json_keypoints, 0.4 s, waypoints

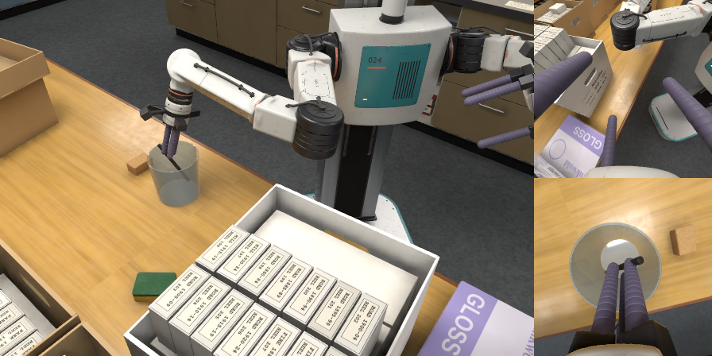R 236 -638 146, 18 -29 -94, -28 -93 23, 12. L 534 22 427, -21 -85 -48, -98 19 9, 116. Camera 1258 -449 919, -75 6 -66, 9 100 0
{"right": {"points": [213.9, -603.5, 258.8, 240.4, -623.5, 142.3, 231.3, -653.4, 149.8]}, "left": {"points": [559.9, 123.9, 484.8, 467.9, 34.6, 433.7, 600.8, 8.5, 421.2]}}

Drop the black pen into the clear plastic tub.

{"right": {"points": [213.2, -602.7, 215.6, 238.0, -628.5, 100.6, 232.3, -647.1, 105.3]}, "left": {"points": [559.9, 123.9, 484.8, 468.0, 34.7, 433.7, 600.9, 8.5, 421.4]}}
